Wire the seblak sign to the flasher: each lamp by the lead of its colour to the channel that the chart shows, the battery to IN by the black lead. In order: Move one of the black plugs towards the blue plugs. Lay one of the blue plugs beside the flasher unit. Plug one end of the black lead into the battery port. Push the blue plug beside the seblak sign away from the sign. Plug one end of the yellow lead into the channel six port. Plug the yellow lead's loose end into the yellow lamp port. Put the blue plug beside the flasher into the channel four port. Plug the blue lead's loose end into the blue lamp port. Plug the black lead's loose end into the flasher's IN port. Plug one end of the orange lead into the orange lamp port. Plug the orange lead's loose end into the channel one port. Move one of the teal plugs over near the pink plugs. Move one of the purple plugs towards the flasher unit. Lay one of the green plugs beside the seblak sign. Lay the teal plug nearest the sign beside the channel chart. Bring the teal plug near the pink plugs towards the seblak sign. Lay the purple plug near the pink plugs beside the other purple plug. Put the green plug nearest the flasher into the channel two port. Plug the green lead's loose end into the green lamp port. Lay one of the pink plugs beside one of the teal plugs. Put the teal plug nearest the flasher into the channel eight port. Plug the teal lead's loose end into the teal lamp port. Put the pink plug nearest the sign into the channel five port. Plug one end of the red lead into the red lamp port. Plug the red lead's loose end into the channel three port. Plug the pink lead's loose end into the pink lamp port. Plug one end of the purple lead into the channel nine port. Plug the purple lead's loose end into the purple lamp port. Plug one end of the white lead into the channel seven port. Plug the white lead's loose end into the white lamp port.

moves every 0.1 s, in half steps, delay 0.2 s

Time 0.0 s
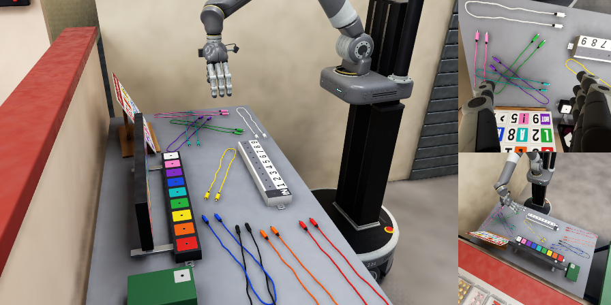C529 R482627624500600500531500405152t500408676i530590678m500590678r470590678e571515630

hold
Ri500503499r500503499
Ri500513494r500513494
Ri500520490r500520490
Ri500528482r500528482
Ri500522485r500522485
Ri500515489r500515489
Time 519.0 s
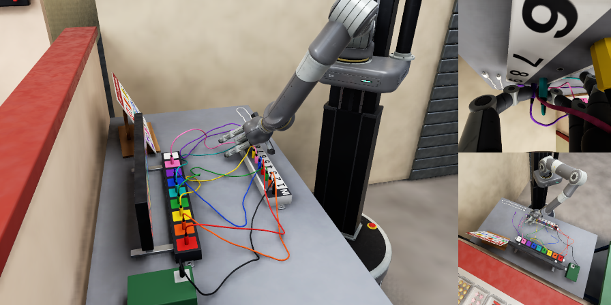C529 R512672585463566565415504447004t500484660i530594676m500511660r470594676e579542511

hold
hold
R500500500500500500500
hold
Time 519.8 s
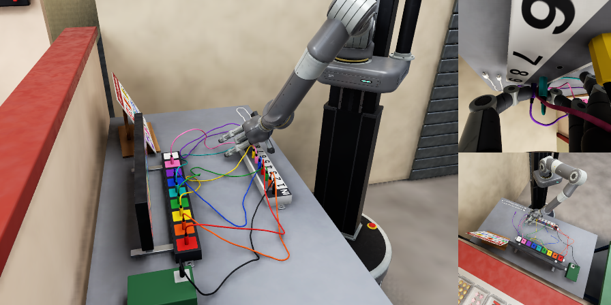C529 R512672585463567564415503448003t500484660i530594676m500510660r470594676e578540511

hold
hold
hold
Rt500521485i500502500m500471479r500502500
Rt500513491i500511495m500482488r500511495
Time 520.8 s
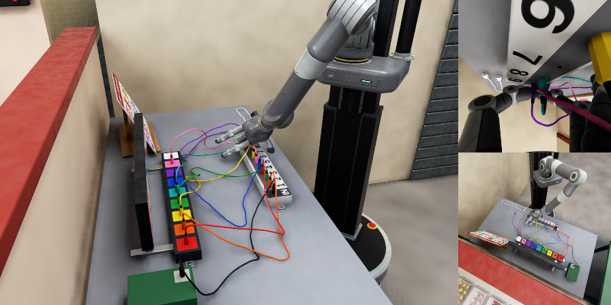C529 R512672585463568564415503448010t500482658i530618663m500515659r470615665e578540512

Rt500499500i500509491
Rm500499500
Ri500501498
R500502500503500501500i500499501
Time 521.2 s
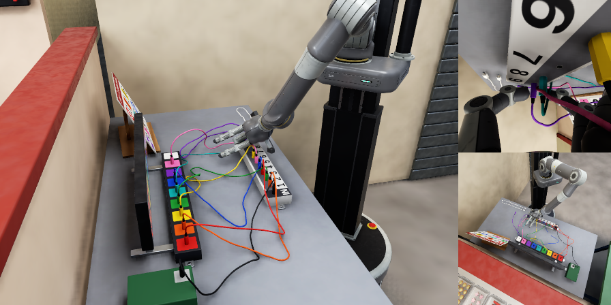C529 R512672585463568564415503448019t500479658i530631650m500521660r470625657e578540512

R501506497505498502500i500497502
R502502495507498501500i500498502
R503484492i500497504
R505464491i500498502
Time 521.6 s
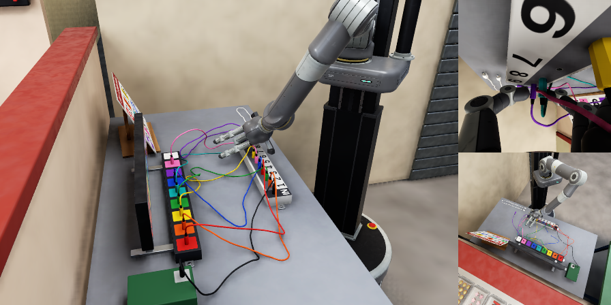C529 R512672585463566565415504447017t500479658i530628654m500519660r470625657e579541511

R507446490503498501500i500497503
R505436491i500497503m500499500
R504434494i500502498
R501434497i500503497
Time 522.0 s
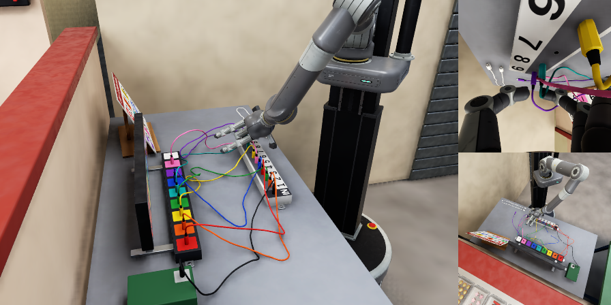C529 R514661583462566565415504447017t500479658i530623659m500519660r470625657e582530514

R497434503500504500500i500502498
R496442511496510502500
R490460522488520503500i500503497
R484478533480530505500
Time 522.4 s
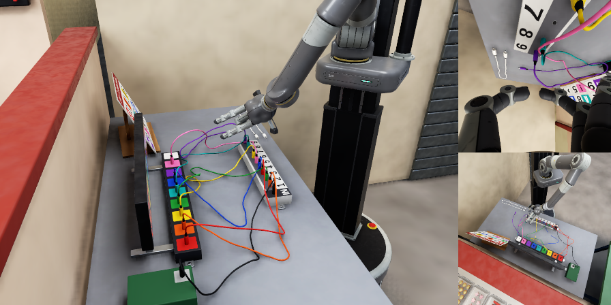C529 R513647583464567565414503449016t500479658i530623659m500518660r470625657e584515522

R480490544476540504500
R476496550474550505500
R474498555474554505500
R477498556477556504500
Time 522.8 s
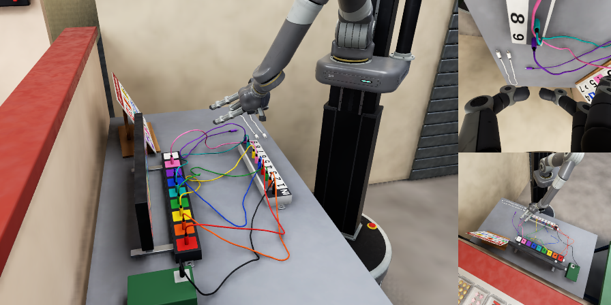C529 R510644592480577561403492478016t500479658i530623659m500518660r470625657e570505537

R476498554481558502500
R476498554485560500500
R474498555489560500500
R474500555493560499500
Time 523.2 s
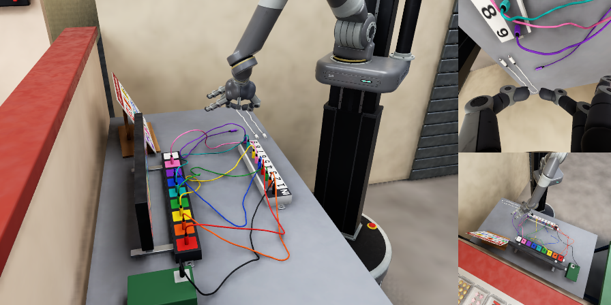C529 R505644604504585553403490524016t500479658i530623659m500518660r470625657e554502555

R475504557497562497500e434530562
R476512559500562496500e429546556
R476528559504562494500
R476550554507558492500
